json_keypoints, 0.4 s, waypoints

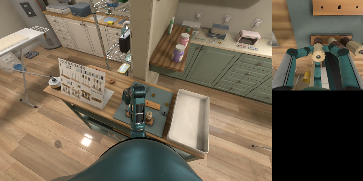R 464 87 136, 0 0 -100, -72 -69 0, 30, tips 0 -21 152, 21 12 152, -21 12 152. Base. Camera 104 9 787, 60 7 -79, 12 -99 0
{"arm": {"points": [464.8, 87.1, 255.8, 482.6, 104.4, 135.7, 446.2, 69.6, 135.8], "thumb": [0.0, -21.2, 151.8], "index": [21.4, 12.4, 151.7], "middle": [-21.2, 12.2, 151.8]}, "base": [0.0, 0.0, 0.000]}

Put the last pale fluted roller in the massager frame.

{"arm": {"points": [464.5, 87.1, 233.4, 477.4, 99.3, 113.4, 451.8, 74.8, 113.4], "thumb": [0.0, -0.3, 140.8], "index": [-6.6, -2.6, 133.7], "middle": [6.8, -2.8, 133.7]}, "base": [0.1, 0.0, 0.000]}
